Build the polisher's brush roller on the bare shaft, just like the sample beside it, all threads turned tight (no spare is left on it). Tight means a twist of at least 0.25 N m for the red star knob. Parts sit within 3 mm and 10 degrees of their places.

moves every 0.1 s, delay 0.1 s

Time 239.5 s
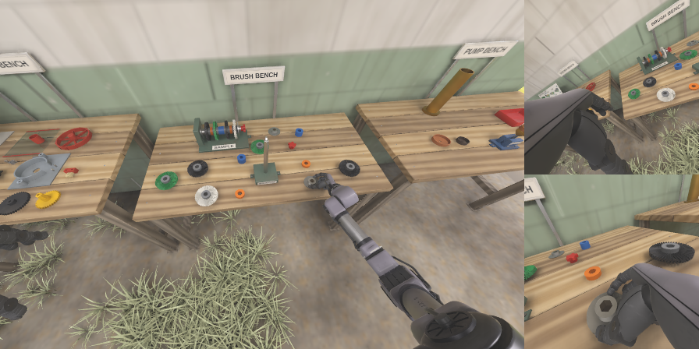C555 R563690372438571534555509583034t515513624i523579625m505544574r489540567l473537560e595644255 L401578258500600500546500411096t515512623i526395624m505394625r484394622l460398603e411501161 E473555

hold
R500500499t500501500
hold
R500500500i500501500
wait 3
R501500501t500503500i500497500
Rt500507500i499493500
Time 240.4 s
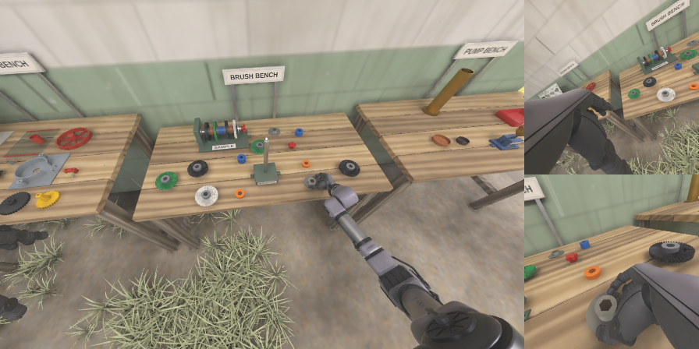C555 R563690372438571534555508583033t515513624i523579625m505544574r489540567l473537560e595644255 L401578258500600500546500411096t515512623i526395624m505394625r484394622l460398603e411501161 E473555

R501500501t500500499i499490500
Rt500499500i499489500
Rt501508499i500494499r500500499l500500499
Rt501520497i499489497m500500497r500500497l500500497
Rt502527495i498482494
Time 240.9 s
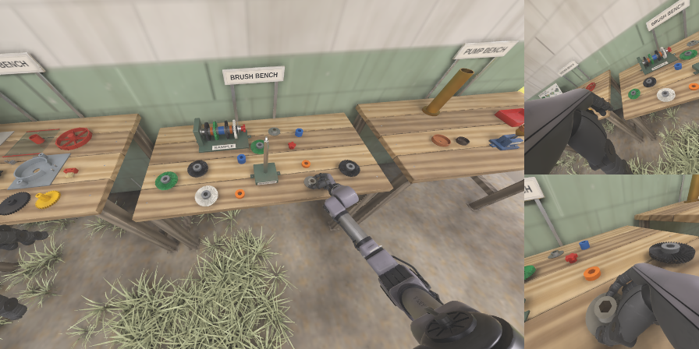C555 R564690373438571534555509583030t515512624i523572626m505544574r489540566l473537559e595643256 L401578258500600500546500411096t515512623i526395624m505394625r484394622l460398603e411501161 E473555

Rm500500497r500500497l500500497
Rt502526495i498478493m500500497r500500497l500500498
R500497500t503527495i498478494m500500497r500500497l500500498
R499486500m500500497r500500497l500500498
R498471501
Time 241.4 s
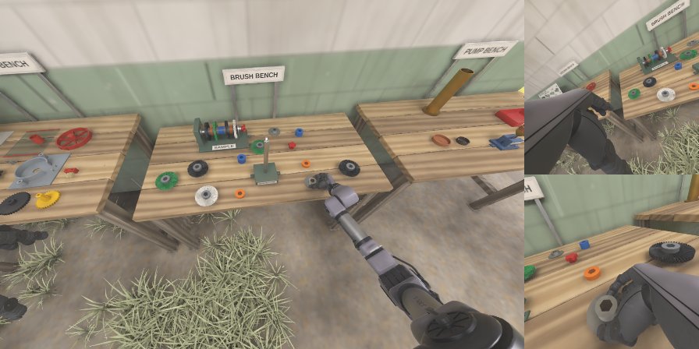C555 R564689373438571534555509583024t513518624i523570625m505544568r489540561l473538555e596643256 L401578258500600500546500411096t515512623i526395624m505394625r484394622l460398603e411501161 E473555

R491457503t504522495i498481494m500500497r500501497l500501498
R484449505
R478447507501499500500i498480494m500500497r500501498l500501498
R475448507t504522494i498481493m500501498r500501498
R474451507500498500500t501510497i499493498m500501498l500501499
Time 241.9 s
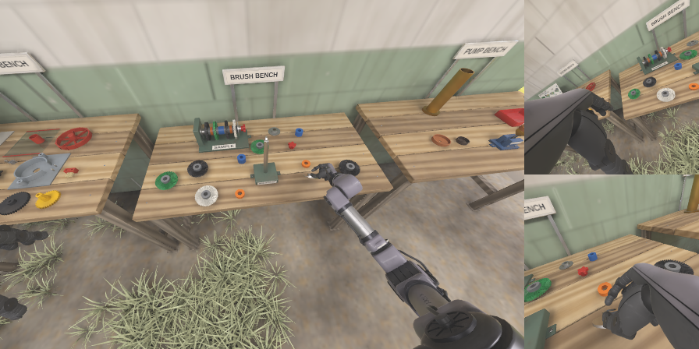C555 R556666375438571534555508583000t516540620i521551620m505544564r488541557l473539552e598640260 L401578258500600500546500411096t515512623i526395624m505394625r484394622l460398603e411501161 E473555

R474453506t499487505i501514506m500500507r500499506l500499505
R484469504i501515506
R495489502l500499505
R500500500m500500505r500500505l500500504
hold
